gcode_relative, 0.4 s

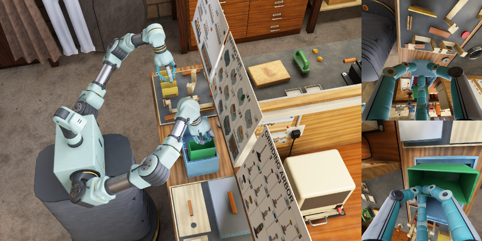R 587 -64 196, 30 -4 -95, -82 50 -27, 2, tips 0 -8 147, 8 4 147, -8 6 148. L 478 300 231, 14 -34 -93, 75 65 -12, 25, tips 0 21 147, 18 -11 146, -18 -11 146. Base. Camera 414 -936 1527, 5 60 -80, 98 -16 -7

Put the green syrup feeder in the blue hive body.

T1 G91 G1 X-5.4 Y0.5 Z-6.0 A0.4 B-2.2 C0.1 S0.0
T2 G91 G1 X0.0 Y0.0 Z0.0 A0.0 B0.0 C0.0 S25.9
